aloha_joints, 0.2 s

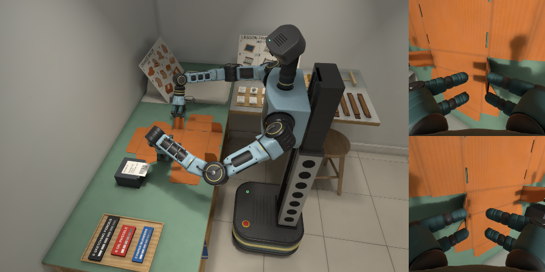R joints 64 33 -60 72 89 -82 -59, 569 -127 69, 0 47 -88, 1 88 47, 25, tips 19 -21 107, 19 20 107, -19 20 108, -19 -21 107. L joints 58 28 -48 72 79 -88 -59, 568 117 69, 0 -46 -89, 0 89 -46, 25, tips 19 21 107, 19 -20 108, -19 -20 107, -19 21 107. Torso joints 625. Base. Camera 212 992 1027, 14 -72 -68, -99 -16 -3
[1.012, 0.490, -0.841, 1.253, 1.372, -1.536, -1.023, 0.22, 0.019, 0.021, 0.107, 0.019, -0.020, 0.108, -0.019, -0.020, 0.107, -0.019, 0.021, 0.107, 1.119, 0.583, -1.045, 1.258, 1.545, -1.428, -1.022, 0.22, 0.019, -0.021, 0.107, 0.019, 0.020, 0.107, -0.019, 0.020, 0.108, -0.019, -0.021, 0.107, 0.625, 0.000, 0.000, 0.000]

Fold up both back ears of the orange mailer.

[1.010, 0.435, -0.838, 1.247, 1.377, -1.504, -0.990, 0.26, 0.019, 0.023, 0.108, 0.019, -0.023, 0.109, -0.019, -0.023, 0.108, -0.019, 0.023, 0.108, 1.127, 0.535, -1.061, 1.257, 1.563, -1.390, -0.982, 0.25, 0.019, -0.023, 0.108, 0.019, 0.022, 0.108, -0.019, 0.022, 0.109, -0.019, -0.023, 0.108, 0.625, 0.000, 0.000, 0.000]
